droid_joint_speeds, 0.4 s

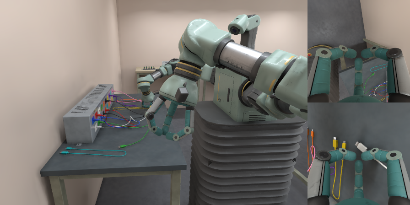R joints 101 60 -117 100 -147 124 107, 428 -498 41, -20 -50 -84, 30 78 -54, 13, tips 0 -15 133, 13 7 133, -12 7 133. L joints 132 73 -101 120 -129 124 21, 420 409 269, 35 13 -93, 87 32 38, 12, tips 0 14 132, 12 -7 132, -12 -7 133. Torso joints 278. Base. Camera 459 829 487, -4 -95 -30, -100 4 -2

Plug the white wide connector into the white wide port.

[-0.02, 0.01, 0.00, 0.01, 0.00, -0.02, 0.02, 0.91, 0.000, 0.000, 0.000, 0.000, 0.000, 0.000, 0.000, 0.000, 0.000, 0.00, 0.00, 0.00, 0.00, 0.00, 0.00, 0.00, 0.91, 0.000, 0.000, 0.000, 0.000, 0.000, 0.000, 0.000, 0.000, 0.000, 0.000, 0.000, 0.000, 0.000]
